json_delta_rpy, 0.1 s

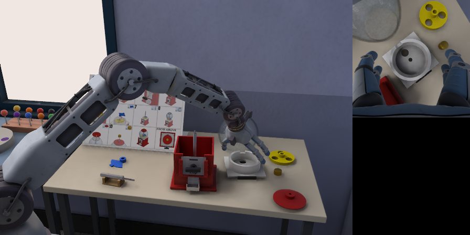R 853 -587 84, 44 -23 -87, -46 -89 0, 126, tips 19 -79 144, 18 79 144, -18 79 144, -18 -78 144. Base. Camera -303 -575 728, 89 19 -41, 20 -98 -1

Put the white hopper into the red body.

{"arm": {"position": {"x": 0.0, "y": -0.1, "z": -3.9}}}
